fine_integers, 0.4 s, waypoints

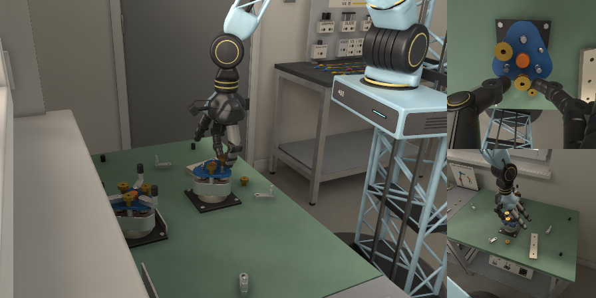R 565 72 125, 0 0 -100, 20 -98 0, 31, tips 0 -28 176, 30 122 160, 0 27 178, -30 118 163. Base. Camera 792 1020 562, -21 -89 -40, -98 22 2
56511,7205,12497,-31235,-3148,-66,3143,0,-2822,17584,3034,12183,15965,0,2651,17803,-3034,11759,16325,0,0,0

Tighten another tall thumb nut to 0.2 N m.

55448,9277,12363,-31179,-3452,84,3191,0,-2856,17579,3034,12483,15665,0,2666,17797,-3034,12452,15671,2,0,-7
